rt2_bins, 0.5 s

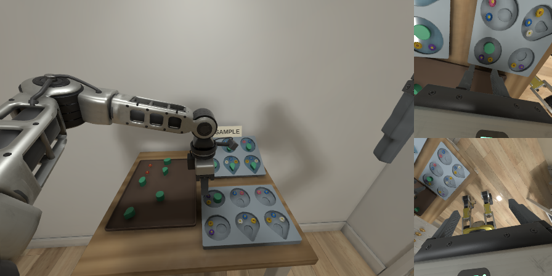R 344 -138 334, 0 0 -100, 0 -100 0, 110. L 428 201 70, 0 0 -100, -86 -51 -1, 37. Base. Camera 122 40 431, 78 39 -49, 44 -90 0

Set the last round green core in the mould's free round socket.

0 128 128 128 128 128 128 0 93 206 127 128 128 128 170 128 128 128
